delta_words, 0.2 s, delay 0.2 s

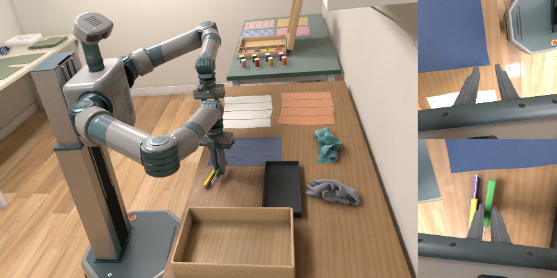R -69 860 1239, 0 100 0, 92 0 -40, 14. L -84 797 1533, 0 100 -1, -99 0 16, 35. Base. Camera 895, -7 50 86, 99 13 0

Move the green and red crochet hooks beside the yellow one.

R down 16 tipaway 0 close 5 L right 0 tipaway 0 B500500500
